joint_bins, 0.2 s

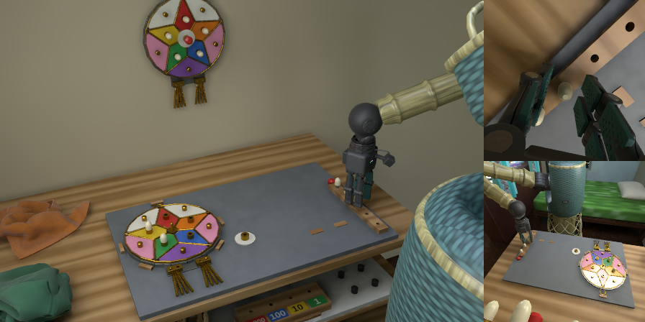R joints 134 56 43 128 -76 -70 43, 573 -268 839, -1 1 -100, -28 96 1, 38. Torso joints 486. Camera -221 667 1626, 72 -49 -49, -58 -81 -3

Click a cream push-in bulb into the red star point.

128 128 128 127 128 128 127 0 128
